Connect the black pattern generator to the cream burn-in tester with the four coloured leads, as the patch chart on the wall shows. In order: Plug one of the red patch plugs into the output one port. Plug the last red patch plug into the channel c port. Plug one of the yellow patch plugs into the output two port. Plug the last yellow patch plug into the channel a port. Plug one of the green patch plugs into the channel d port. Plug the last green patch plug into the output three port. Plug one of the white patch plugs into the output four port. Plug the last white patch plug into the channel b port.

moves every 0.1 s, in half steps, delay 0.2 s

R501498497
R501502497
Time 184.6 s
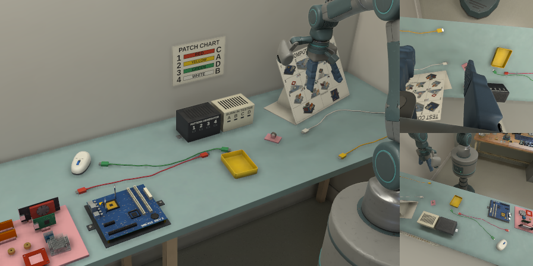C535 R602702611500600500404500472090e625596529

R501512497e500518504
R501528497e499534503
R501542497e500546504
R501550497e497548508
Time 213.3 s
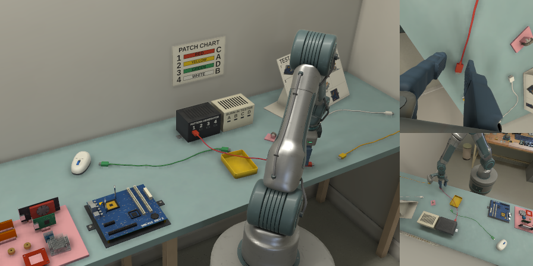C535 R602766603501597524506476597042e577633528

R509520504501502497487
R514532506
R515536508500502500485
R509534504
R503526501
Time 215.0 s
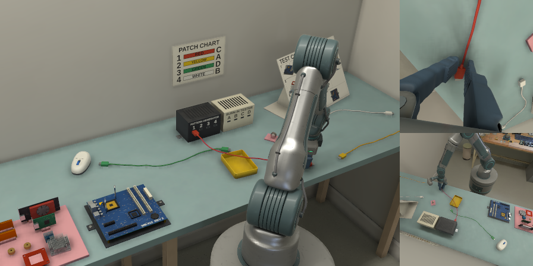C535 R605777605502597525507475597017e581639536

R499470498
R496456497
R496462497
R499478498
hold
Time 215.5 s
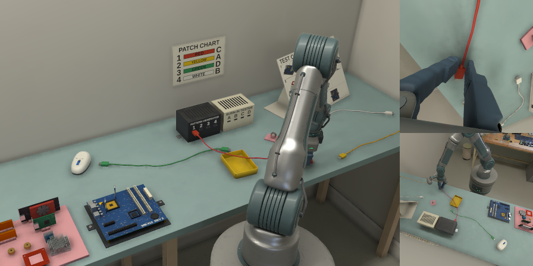C535 R605771605502597525507475597017e579636532

hold
hold
R496488500500492500500
R493474504502484499500
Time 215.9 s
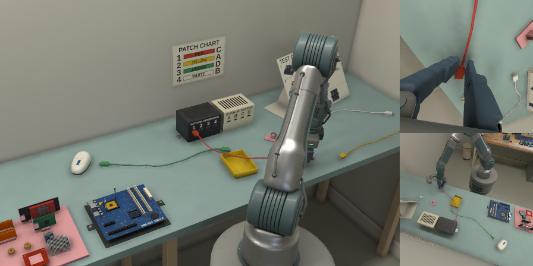C535 R605770605502597525507475597017e579636532

R489452508504470495500
R484434513507458492500
R479422516509450491500
R476420519510446488500
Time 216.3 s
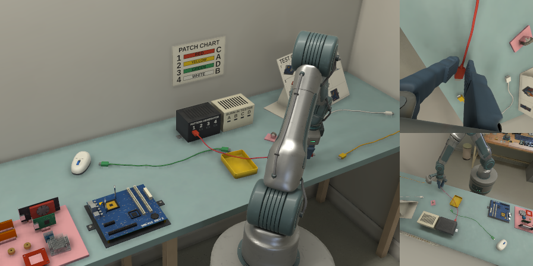C535 R603764606501596526492474596017e577632527

R474422523509442486500
R471426526508442485500
R467432531509444482500
R462442535510446481500
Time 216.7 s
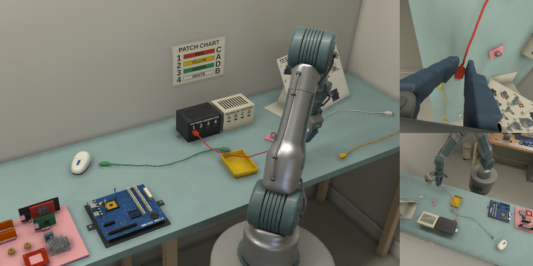C535 R598748611498595532453471583017e572628520

R453456545510446481500
R444472552508444480500
R435486557506444481500
R431494558503444485500
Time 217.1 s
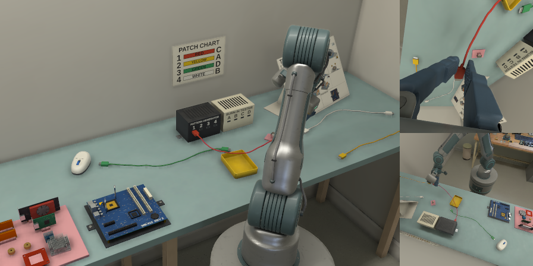C535 R590737619497593537421475556017e568627520

R431500558496442488500
R432506556489442492500
R435518549485444497500
R442526544482444500500
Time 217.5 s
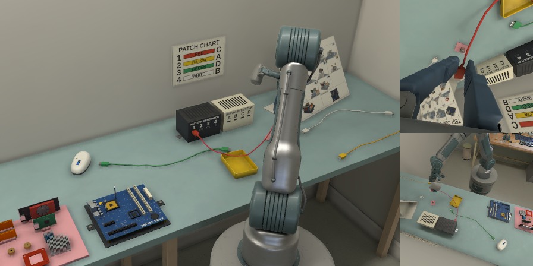C535 R576737632493594534403486519017e565632530

R450538535479446502500
R457548529476446506500
R463562524473448509500
R466570522473452509500
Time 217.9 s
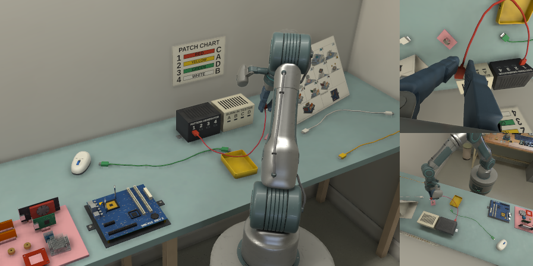C535 R564744641483597515403486481017e564645547

R467572524478464509500
R471566526486476507500
R478554527493488504500
R484540522496494502500
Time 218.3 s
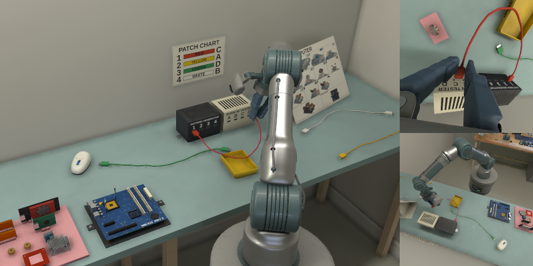C535 R558758646476597491414475456017e564667564

R488524515
R493514508
hold
hold
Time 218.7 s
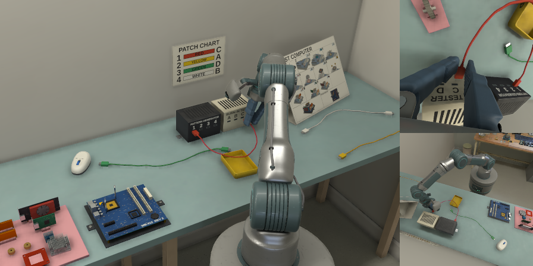C535 R555766651475596487416472453017e563676569

hold
hold
hold
R497494504
R497492511
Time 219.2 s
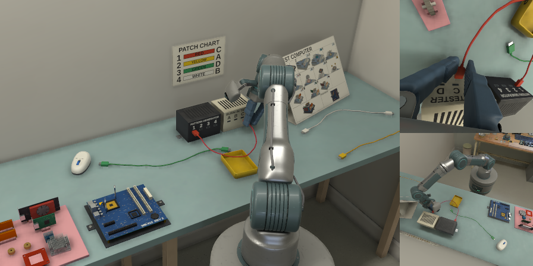C535 R555767651475596488416472453017e563676569

R495494512
R495496507
R495498503
R496500502
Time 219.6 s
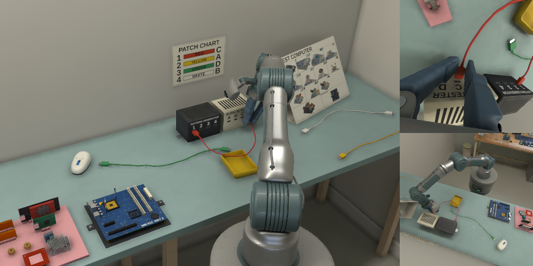C535 R554766654475596487416472453017e563679570

R495498503
R496498505
hold
hold
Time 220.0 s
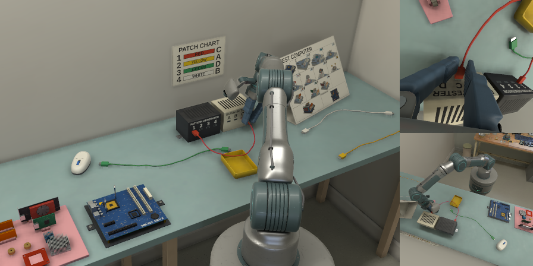C535 R554766655475596487416472453017e563681571

R498498501503500501500
hold
hold
R495498503
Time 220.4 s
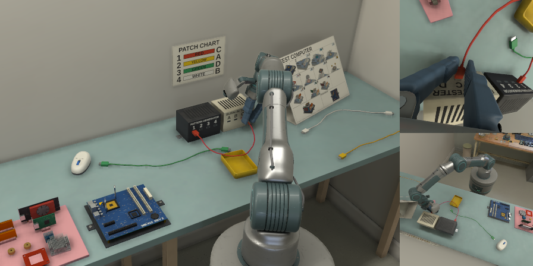C535 R553766655475596488416472453017e563681571

R494498505
R490498507
R491498509
R489498510
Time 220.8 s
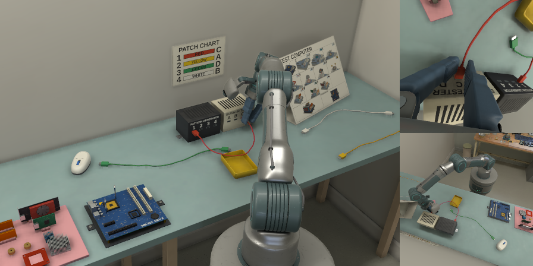C535 R553766655475596488416472453017e562682571

R489498510
hold
R489498510
hold
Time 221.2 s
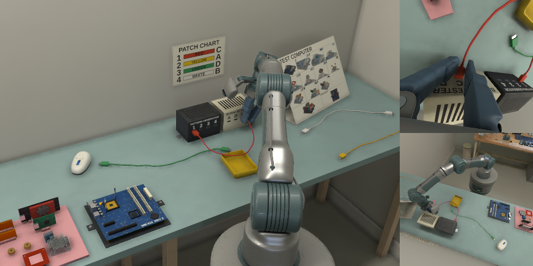C535 R553766656475596487416472453017e562685572

hold
R494498505
R497498499
R499498498
R499498498
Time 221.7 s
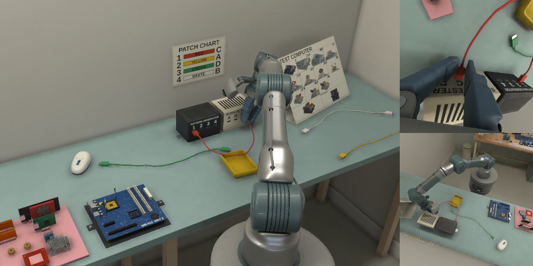C535 R553766656475596487416472453017e562684572

hold
hold
R499498498503500501510
hold
hold
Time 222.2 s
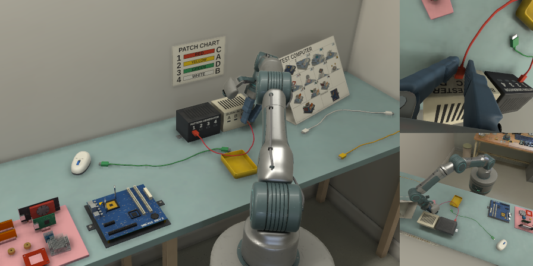C535 R553766656475596488416472453017e562682571

hold
hold
R501496497500500500500
R500494496
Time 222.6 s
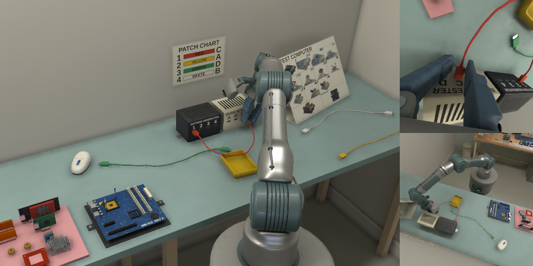C535 R553766656475596489416472453027e562682571

R498492492
R499480489
R501462488
R510452488505496497503
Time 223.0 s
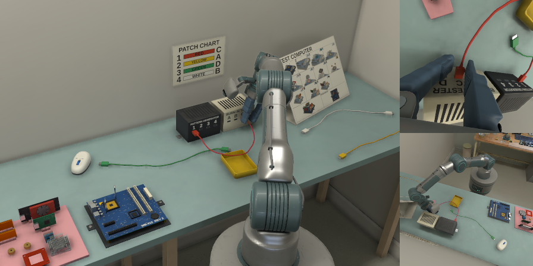C535 R553766655474596488417472453027e563680570

R525456487514486493500
R543458482524474485507
R560454476531466482500
R576454469532460479504
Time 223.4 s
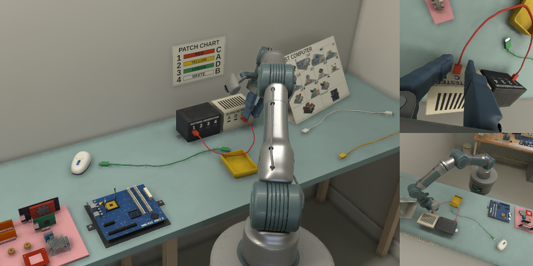C535 R555758654477597492418476448030e563672567

R590460465531456477500
R601470461526452475503
R608476457518450475500
R614484454511450474500
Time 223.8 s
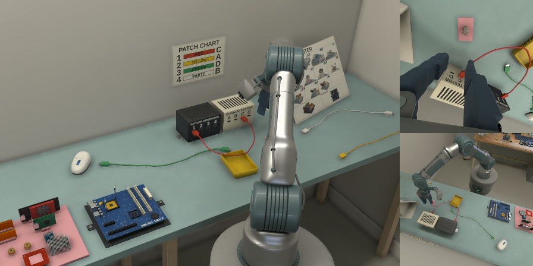C535 R573749647492599511438504422041e567650551

R617490452505450475500
R616494451499450476500
R617496448492450477500
R617500448488450477503
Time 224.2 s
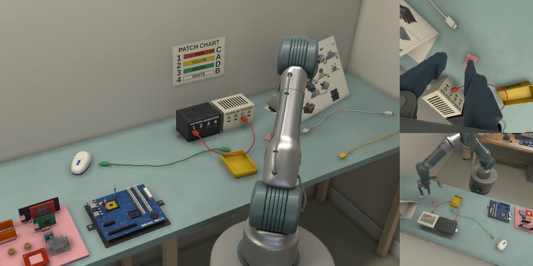C535 R597747639504598518472519406041e574643543

R616504446481450481500
R611512449476450483500
R606520452473450487500
R596534455471450492500
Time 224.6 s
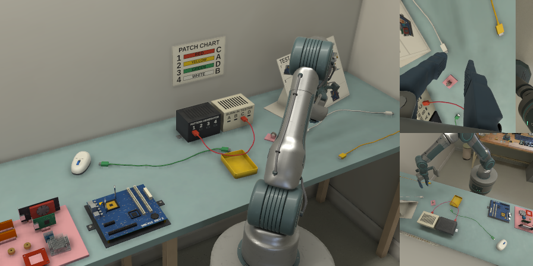C535 R619747630511598513505513401044e580643541

R586548457471450497500
R571558463471452501500
R556560469476458506500
R538552478480468506500
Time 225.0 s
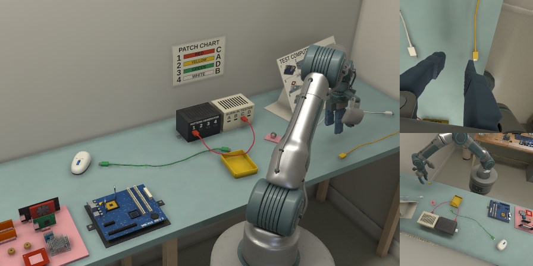C535 R639754621514599498541493409044e591651545

R524536485488478504500
R510518493495488503500
R502506495
R498500496
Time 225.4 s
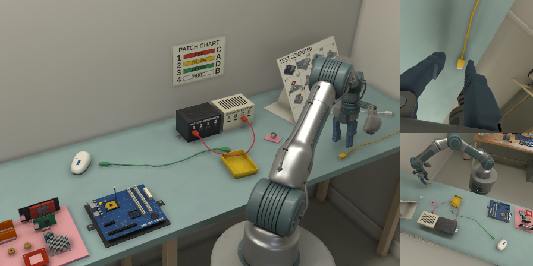C535 R649766616512598487562482424044e598662550

hold
hold
hold
R501506497500500500493
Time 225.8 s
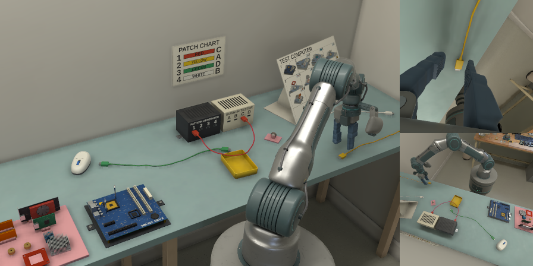C535 R649767616512598487563482425044e598663550

R503518496500500500484
R504532498
R504534498500500500486
R501530497
R500522496
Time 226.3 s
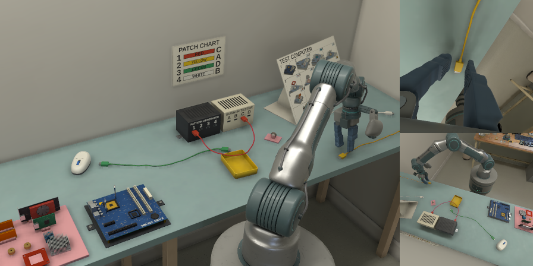C535 R650772616512598487563482425027e600666552

R498514496
R498510496
R499504498
hold
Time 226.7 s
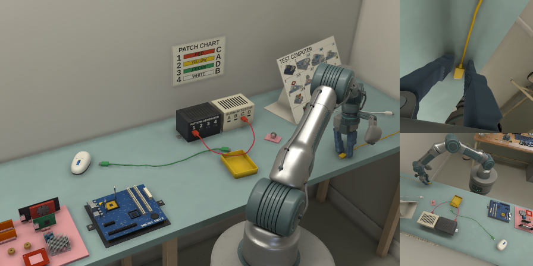C535 R650776616511598487563482425027e600668552

R499500498500500500474
hold
hold
hold
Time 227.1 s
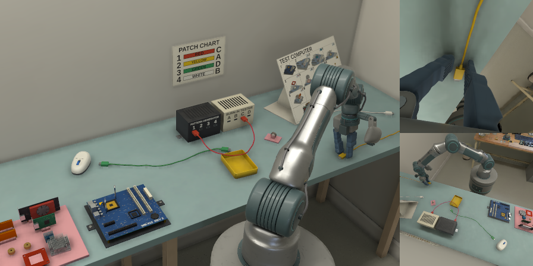C535 R650777616511598487564483425026e600668552

hold
hold
R498496496
R498488496
R499476498
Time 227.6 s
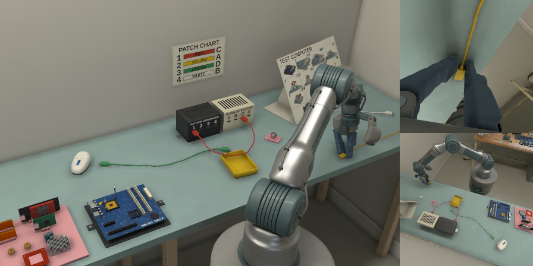C535 R650777616511598487564482425017e600668553

R499462498
R499456498
R499468498
hold
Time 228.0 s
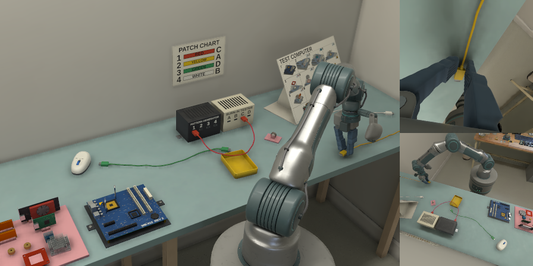C535 R650772616512598487564482425017e600666552

R498498496
hold
hold
R499482498502506499500
R495466498505514497500
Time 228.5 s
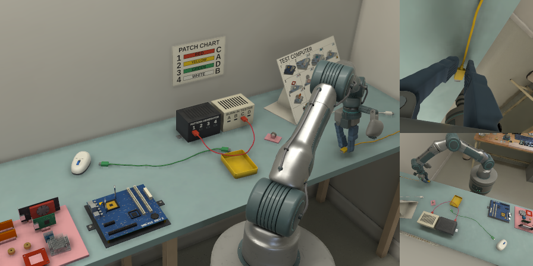C535 R650770616511598487563482425017e599665551

R481442499513526495500
R462430497520536494500
R432430495526544493500
R405440491527548495500
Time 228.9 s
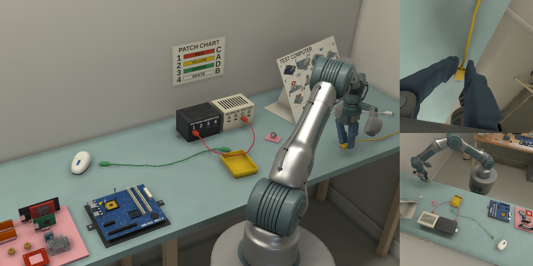C535 R649764616512599490555485418017e598660548

R389452490530550500500
R383460491528550506500
R378468491525548509500
R374474491521548514500
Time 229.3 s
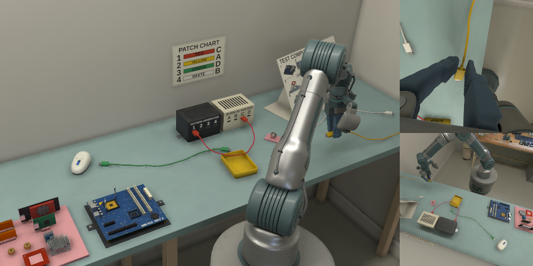C535 R631752615515599505525501403017e585642537

R373482490516548519500
R371490490514548522500
R370494493510548524500
R370498493504546525500
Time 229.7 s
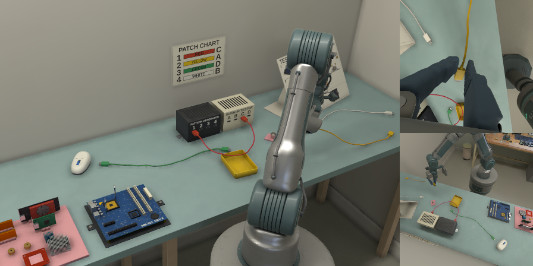C535 R603747613509598518485519403017e571630526

R371500495500542525500
R370502498495540525500
R369502500491536525500
R369506503485532523500
